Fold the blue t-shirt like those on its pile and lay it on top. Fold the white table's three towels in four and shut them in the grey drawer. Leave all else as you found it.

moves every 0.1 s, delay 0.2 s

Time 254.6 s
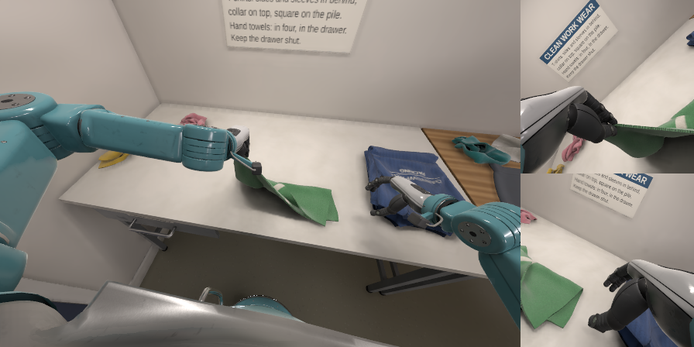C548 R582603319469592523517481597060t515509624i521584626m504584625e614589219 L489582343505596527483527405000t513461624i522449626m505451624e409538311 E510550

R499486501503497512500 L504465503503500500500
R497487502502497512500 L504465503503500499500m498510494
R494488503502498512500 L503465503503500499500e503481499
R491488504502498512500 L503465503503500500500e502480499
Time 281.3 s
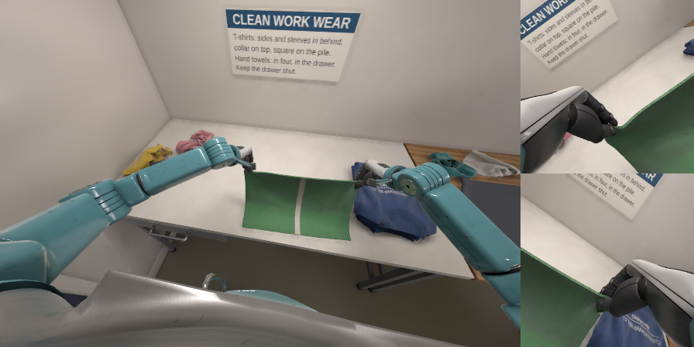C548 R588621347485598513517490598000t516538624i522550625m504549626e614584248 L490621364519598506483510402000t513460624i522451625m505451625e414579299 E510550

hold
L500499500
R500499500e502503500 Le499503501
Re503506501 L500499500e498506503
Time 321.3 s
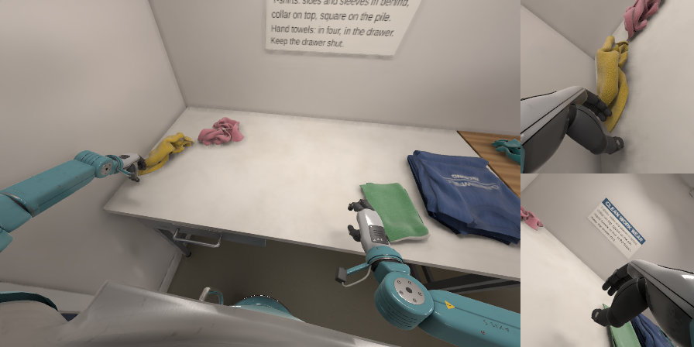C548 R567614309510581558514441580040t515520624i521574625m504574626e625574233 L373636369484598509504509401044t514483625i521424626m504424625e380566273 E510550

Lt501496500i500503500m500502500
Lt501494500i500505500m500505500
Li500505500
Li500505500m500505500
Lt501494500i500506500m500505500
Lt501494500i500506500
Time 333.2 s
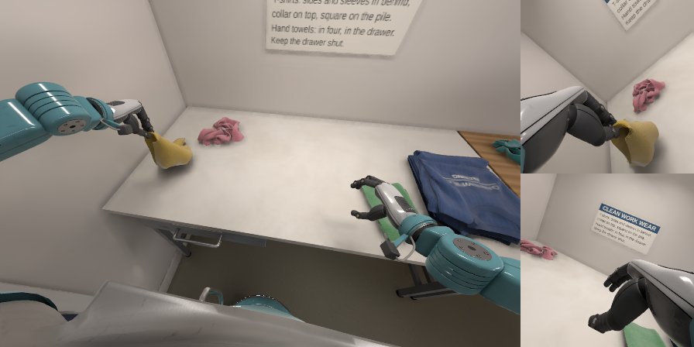C548 R567600317468582548515455588060t515509624i521584625m504584626e634554228 L417575360500596529499529404000t516467625i522451625m505451626e370542265 E510550

R501494504498498506500 L526474496502502500500
R501494504498497507500 L526473495503502499500
R501494503498497507500 L527473495503502499500
R501494503498497507500 L527473495502502500500
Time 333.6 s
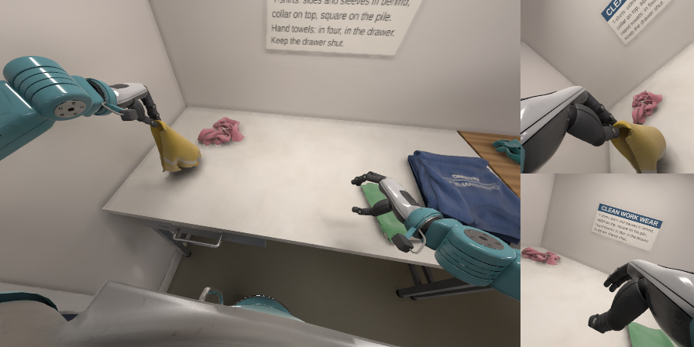C548 R567598318459580544515459590060t515509624i521584625m504584626e635552227 L428564358501595533496533406000t516467625i522451625m505451626e373548271 E510550

R501495504498498507500 L528474496502502500500
R501495504498498507500 L529475495503502500500
R501494503498497507500 L529477495503502500500
R500494503498497507500 L529479495502502500500
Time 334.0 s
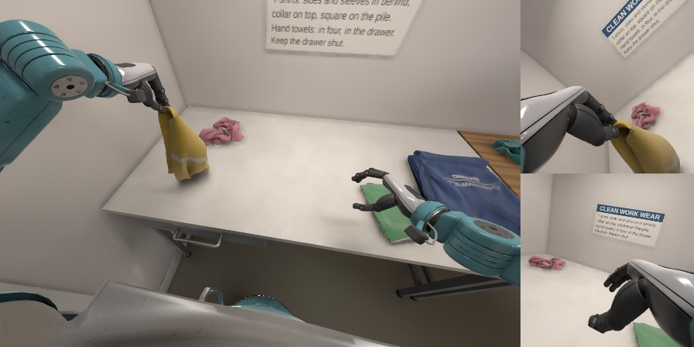C548 R567595320450577540516463592060t515509624i521584625m504584626e635550227 L439552357503593536494536407000t516466625i522451625m505451626e380552282 E510550

R501495504498497507500 L530480495502503500500
R501495504498498507500 L531483494502502500500
R501494504498498507500 L531486494502502499500
R500494503498498507500 L532487494502502499500
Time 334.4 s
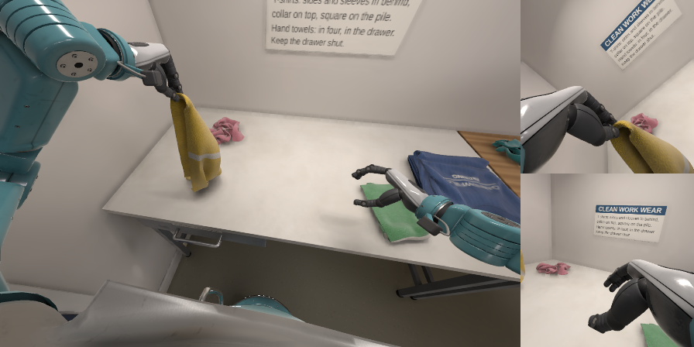C548 R567593321440572535516468593060t515509624i521584625m504584626e636548227 L452543355504592539490539409000t516466625i522451625m505451626e390553295 E510550

R500494503499498507500 L533488494501502500500
R501495503498498506500 L534489494e525485520
R501495504498499506500 L535490493500502500500e522478517
R501494504498499507500 L535490493e520474515
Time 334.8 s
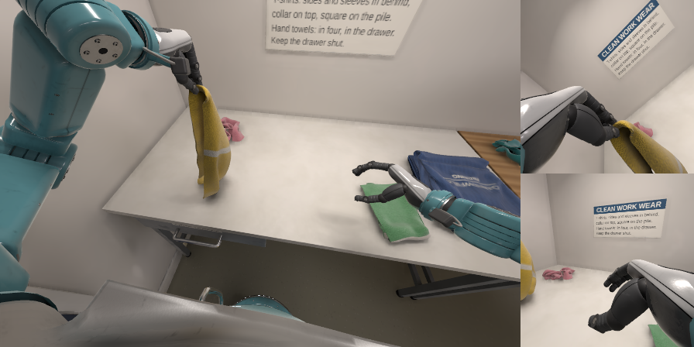C548 R567590322432567531516472595060t515509624i521584625m504584626e636547227 L466538352505591541488541410000t516466625i522451625m505451626e402551305 E510550

R500495503498498507500 L535491493501502499500e520472512
R501494503499498506500 L536493493e520471510
R500495503499499506500 L535495493501502500500e521474509
R500496503499499505500 L528496495e517477506
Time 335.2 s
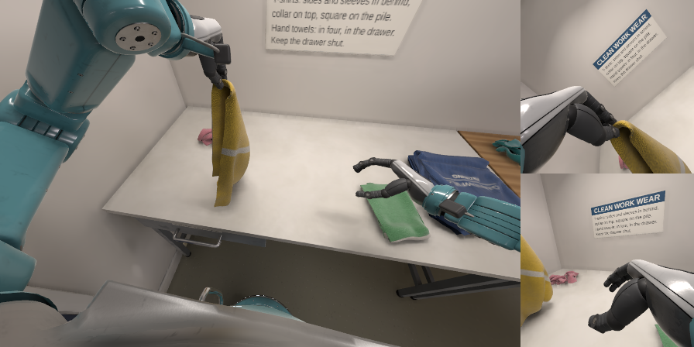C548 R567587324425561527516477596060t515509624i521584625m504584626e636546228 L481534350506591542487542410000t516466625i522451625m505451626e411540311 E510550

R500497502499499504500 L519498497e511483503
L509499498e505492501
Le501498500
hold
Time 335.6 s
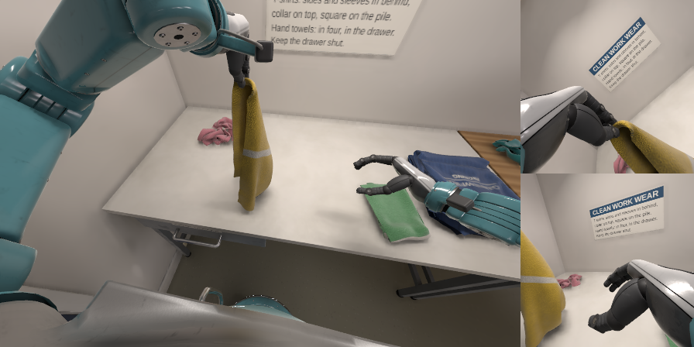C548 R567585325421556526516479596060t515509624i521584625m504584626e636544230 L491533348506591542485542411000t516466625i522451625m505451626e418530314 E510550

L500500500
hold
hold
hold
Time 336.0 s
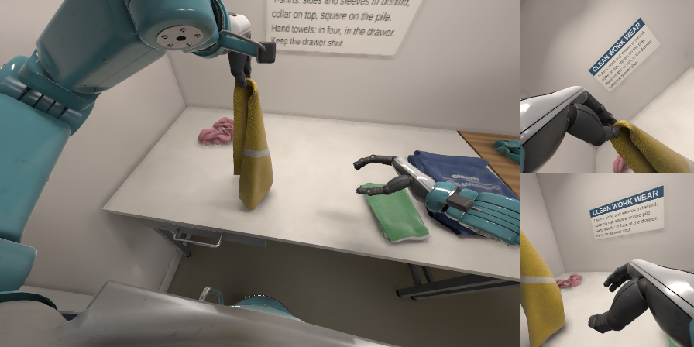C548 R567586325421556525516479596060t515509624i521584625m504584626e636544230 L492533348507591542485542411000t516466625i522451625m505451626e418530314 E510550

R500499500 L500499500
R500495500e500495500 L500495500e503502500
R500488500e499488499 L500487499e506501500
R500481499e499482499 L500480499e507496499
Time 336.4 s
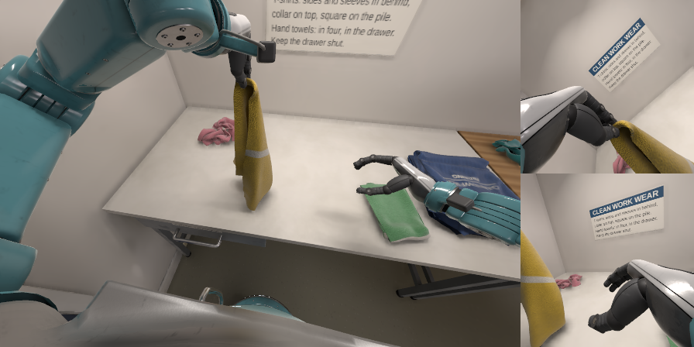C548 R567585325421556525516479596060t515509624i521584625m504584626e636544230 L492533348507591542485542411000t516466625i522451625m505451626e418530314 E510550

R500476499e499477499 L500476499e508492498
R500473500e499475499 L500473499e509489498
R500474501e499475499 L500474500e507486497
R500476500e499476500 L500477500e505485497
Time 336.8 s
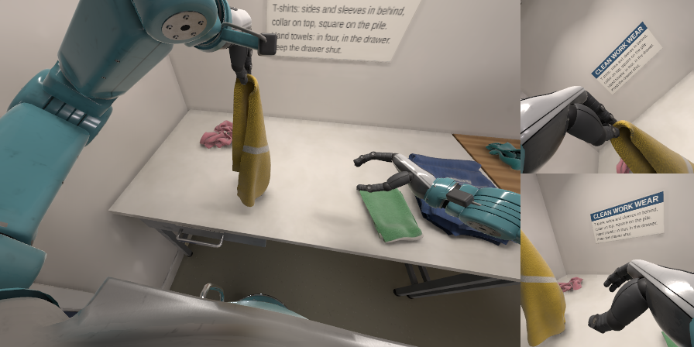C548 R567584327421556526516479596060t515509624i521584625m504584626e636545232 L492531350507591542485542411000t516466625i522451625m505451626e422536317 E510550

R500478500e499477500 L500479500e504486497
R500479500e499478500 L500479500e504487497
R500479500e499478500 L500478500e505486497
R500479500e499478500 L500479501e505486497
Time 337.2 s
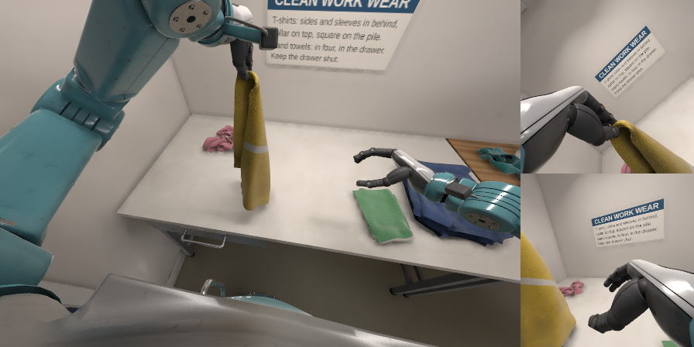C548 R567583329421556525516479596060t515509624i521584625m504584626e636544234 L492531352507591542485542411000t516466625i522451625m505451626e425539318 E510550

R500478500e499477500 L500479501e505486497
R500479500e499477500 L500479500e506487497
R501481500e499478500 L500480500e506489497
R501486500e499482501 L500485501e505492497
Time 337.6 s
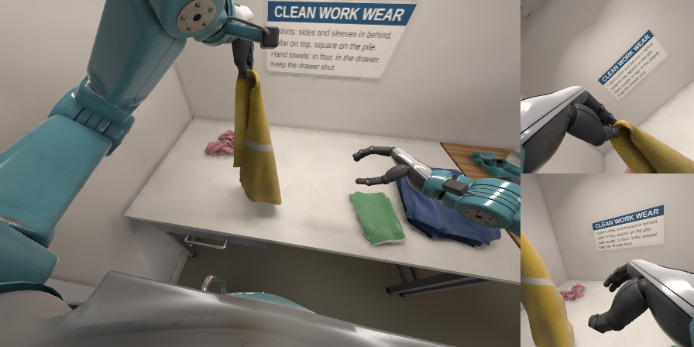C548 R568584331421556525516479596060t515509624i521584625m504584626e636544236 L493531354507591542485542411000t516466625i522451625m505451626e428543318 E510550

R500492501e499489501 L501492501e507500498
Le506504499
R500500500 L500500500
hold
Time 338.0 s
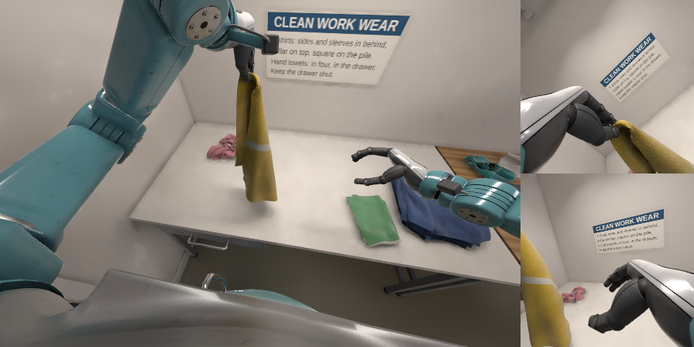C548 R568586332421556525516479596060t515509624i521584625m504584626e636544237 L493533356507591542485542411000t516466625i522451625m505451626e430547318 E510550

hold
hold
hold
hold
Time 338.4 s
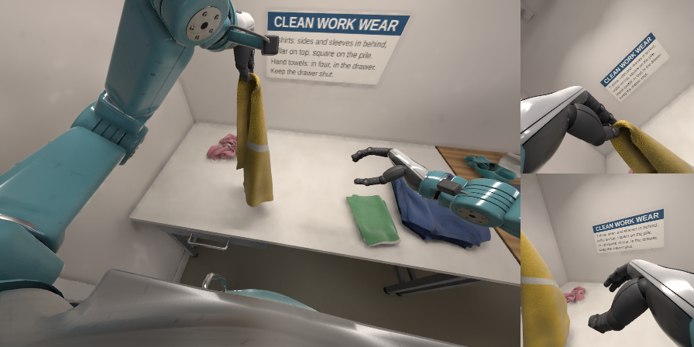C548 R568586332421556525516479596060t515509624i521584625m504584626e636543237 L493533356507591542485542411000t516466625i522451625m505451626e431548318 E510550

hold
hold
hold
hold
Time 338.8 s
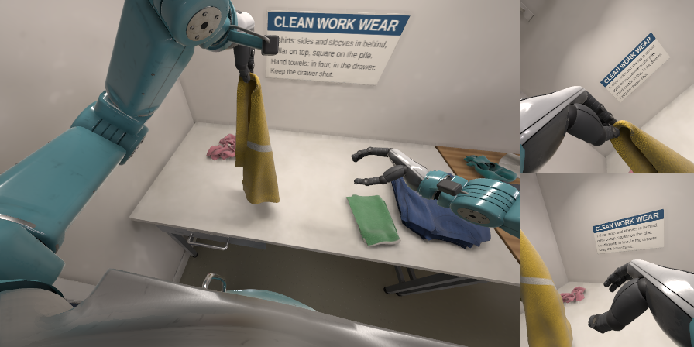C548 R568586332421556525516479596060t515509624i521584625m504584626e636543237 L493533356507591542485542411000t516466625i522451625m505451626e431548318 E510550

hold
hold
hold
hold
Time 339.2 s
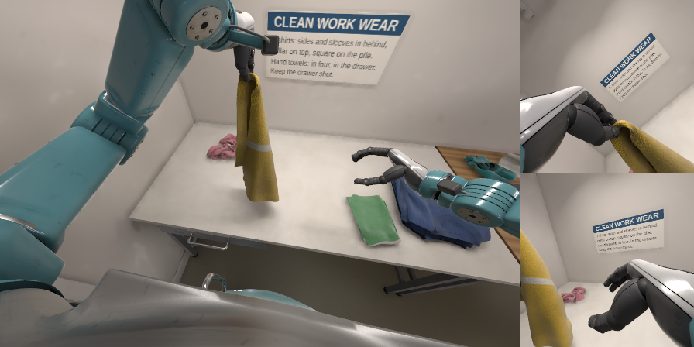C548 R568586332421556525516479596060t515509624i521584625m504584626e636543237 L493533356507591542485542411000t516466625i522451625m505451626e431548318 E510550

hold
hold
hold
hold
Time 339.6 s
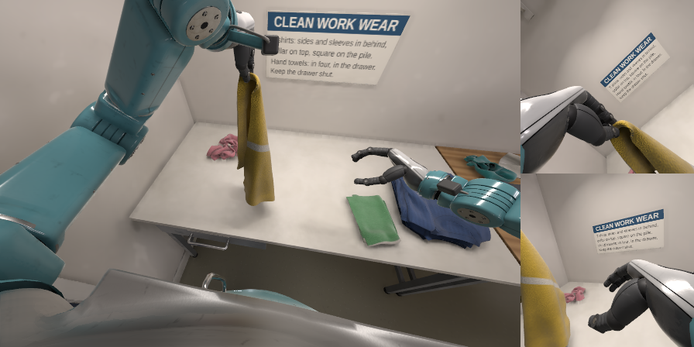C548 R568586332421556525516479596060t515509624i521584625m504584626e636543237 L493533356507591542485542411000t516466625i522451625m505451626e431548318 E510550

hold
hold
hold
hold
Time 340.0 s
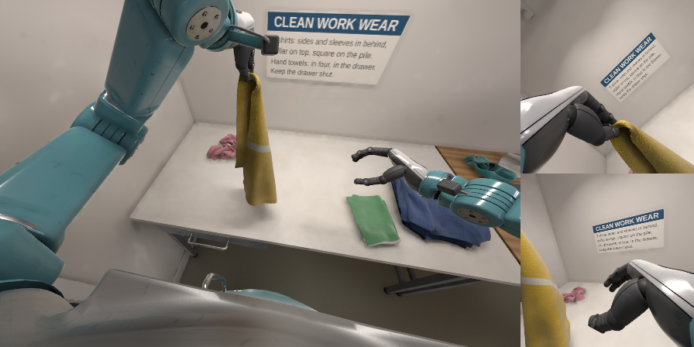C548 R568586332421556525516479596060t515509624i521584625m504584626e636543237 L493533356507591542485542411000t516466625i522451625m505451626e431548318 E510550

hold
hold
hold
hold
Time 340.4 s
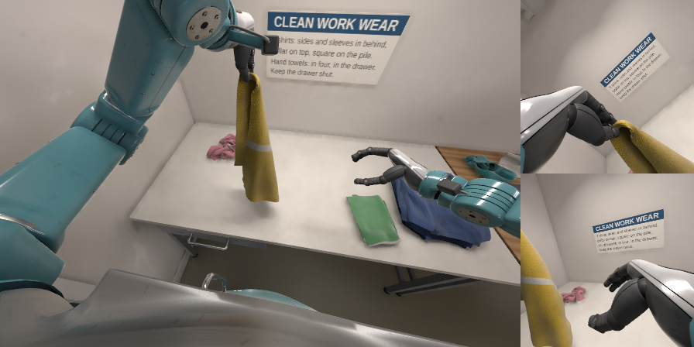C548 R568586332421556525516479596060t515509624i521584625m504584626e636543237 L493533355507591542485542411000t516466625i522451625m505451626e431548318 E510550

hold
hold
hold
hold
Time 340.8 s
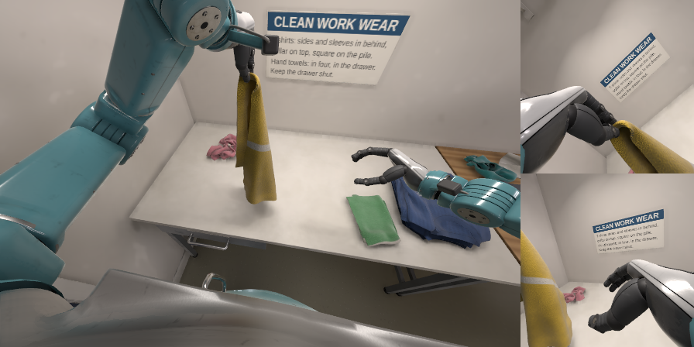C548 R568586332421556525516479596060t515509624i521584625m504584626e636543237 L493533355507591542485542411000t516466625i522451625m505451626e431548318 E510550

hold
hold
hold
hold
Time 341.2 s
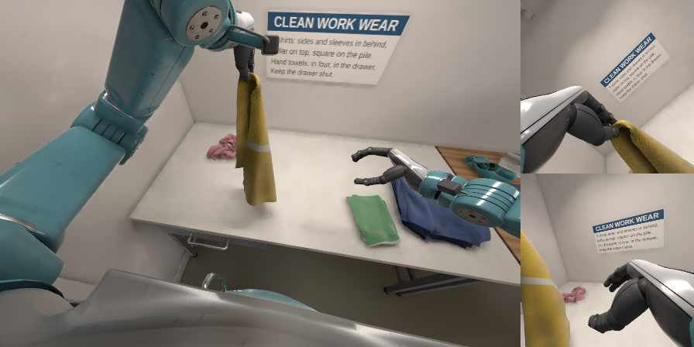C548 R568586332421556525516479596060t515509624i521584625m504584626e636543237 L493533355507591542485542411000t516466625i522451625m505451626e431548318 E510550

hold
hold
hold
hold
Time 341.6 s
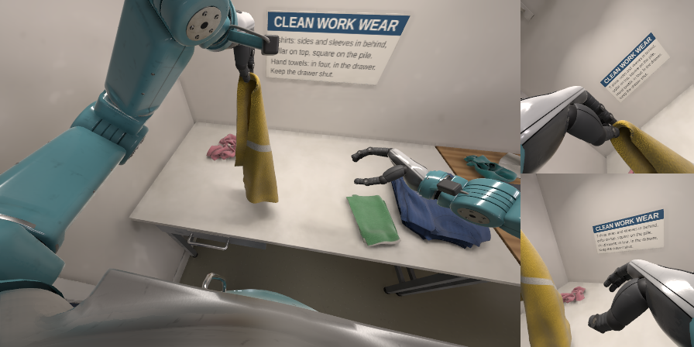C548 R568586332421556525516479596060t515509624i521584625m504584626e636543237 L493533355507591542485542411000t516466625i522451625m505451626e431548318 E510550

hold
hold
hold
hold
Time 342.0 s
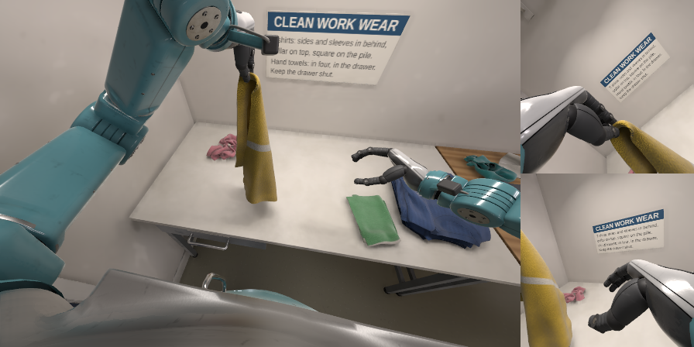C548 R568586332421556525516479596060t515509624i521584625m504584626e636543237 L493533355507591542485542411000t516466625i522451625m505451626e431548318 E510550

hold
hold
hold
hold
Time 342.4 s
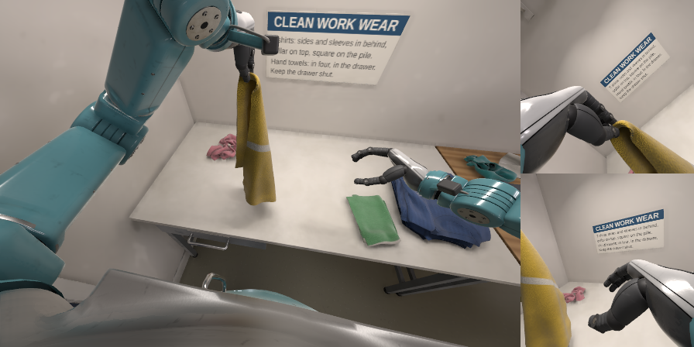C548 R568586332421556525516479596060t515509624i521584625m504584626e636543237 L493533355507591542485542411000t516466625i522450625m505451626e431548318 E510550

hold
hold
hold
hold
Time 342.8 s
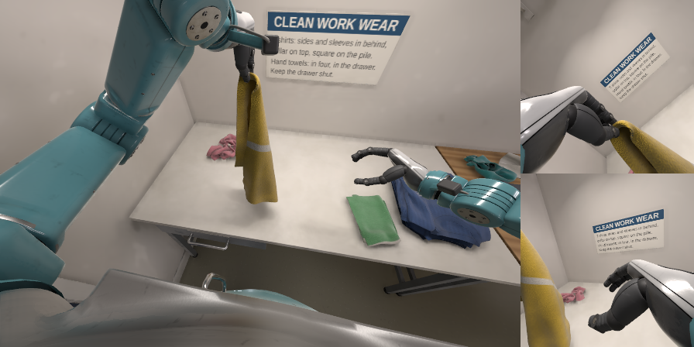C548 R568586332421556525516479596060t515509624i521584625m504584626e636543237 L493533355507591542485542411000t516466625i522450625m505451626e431548318 E510550

hold
hold
hold
hold
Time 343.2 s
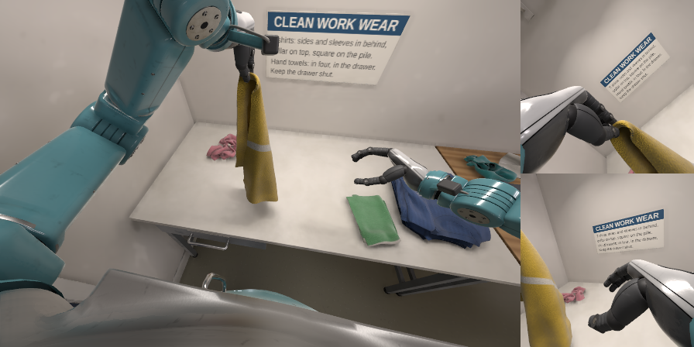C548 R568586332421556525516479596060t515509624i521584625m504584626e636543237 L493533355507591542485542411000t516466625i522450625m505451626e431548318 E510550

hold
hold
hold
hold
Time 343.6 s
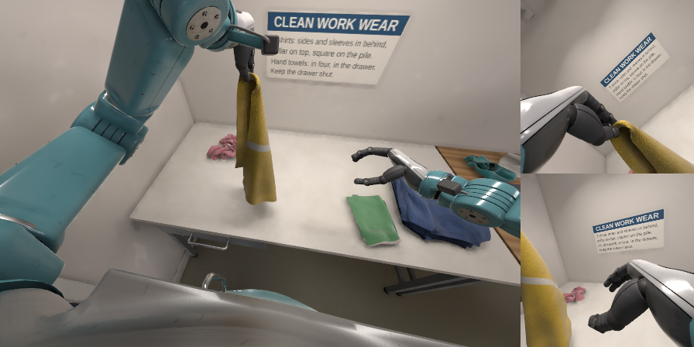C548 R568586332421556525516479596060t515509624i521584625m504584626e636543237 L493533355507591542485542411000t516466625i522450625m505451626e431548318 E510550

hold
hold
hold
hold
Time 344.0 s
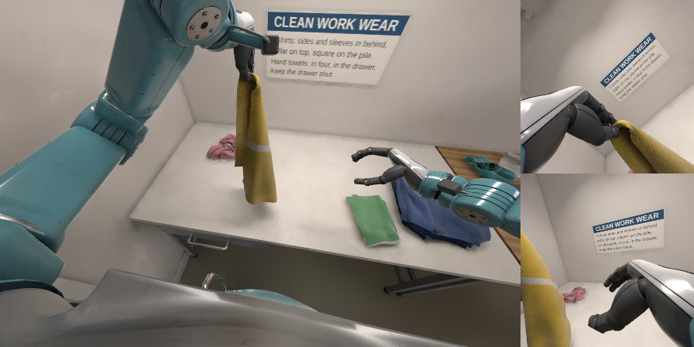C548 R568586332421556525516479596060t515509624i521584625m504584626e636543237 L493533355507591542485542411000t516466625i522450625m505451626e431548318 E510550

hold
hold
hold
hold
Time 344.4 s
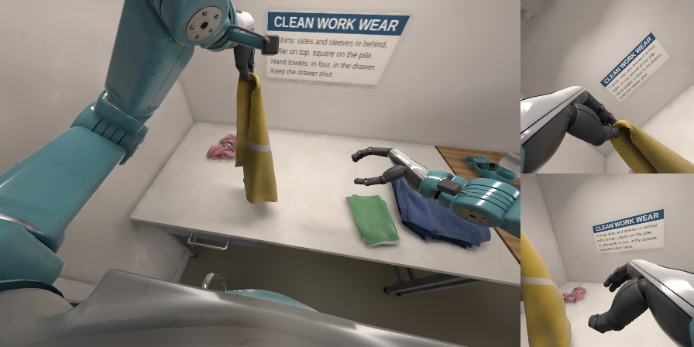C548 R568586332421556525516479596060t515509624i521584625m504584626e636543237 L493533355507591542485542411000t516466625i522450625m505451626e431548318 E510550

hold
hold
hold
hold
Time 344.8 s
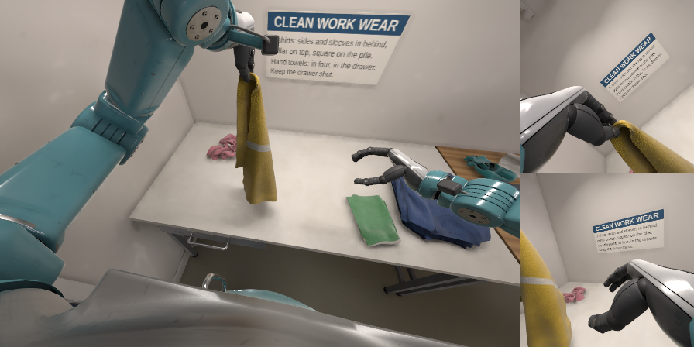C548 R568586332421556525516479596060t515509624i521584625m504584626e636543237 L493533355507591542485542411000t516466625i522450625m505451626e431548318 E510550

hold
hold
hold
hold
